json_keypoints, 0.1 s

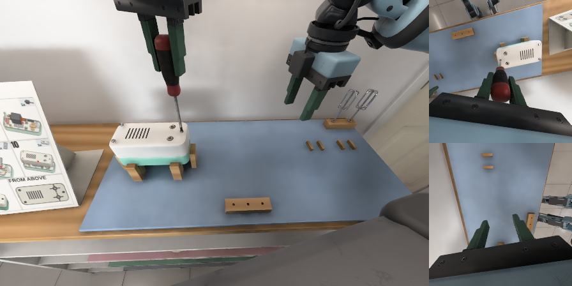R 440 -278 208, -1 0 -100, -100 0 1, 52. L 493 -20 305, 0 2 -100, 62 78 2, 31. Base. Head -15 48. Camera 191 -20 427, 65 -17 -74, -26 -97 0
{"right": {"points": [440.2, -278.0, 328.2, 475.5, -278.1, 208.0, 403.6, -278.1, 208.4]}, "left": {"points": [492.4, -21.6, 424.5, 508.8, 0.3, 304.9, 477.0, -39.7, 304.2]}, "base": [0.0, 0.0, 0.000], "head": [-0.260, 0.838]}

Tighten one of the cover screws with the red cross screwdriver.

{"right": {"points": [440.2, -278.2, 328.6, 475.6, -278.0, 208.4, 403.7, -278.1, 208.7]}, "left": {"points": [492.8, -21.7, 432.5, 501.7, -3.0, 312.8, 484.2, -36.5, 312.3]}}
